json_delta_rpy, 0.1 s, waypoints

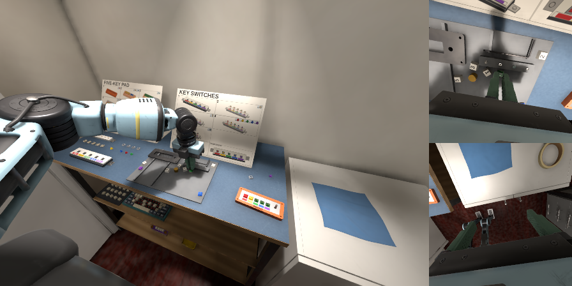R 415 -378 201, 0 0 -100, 0 -100 0, 110. L 562 253 40, 0 0 -100, -6 -100 0, 8. Base. Camera 195 28 469, 76 25 -60, 32 -95 0

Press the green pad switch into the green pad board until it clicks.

{"right": {"position": {"x": -0.1, "y": -0.1, "z": -0.5}}, "left": {"position": {"x": -0.3, "y": 0.9, "z": -4.0}, "grip": 0.08}, "base": {"forward": -0.5, "left": 0.4, "turn_left": 0.0}}
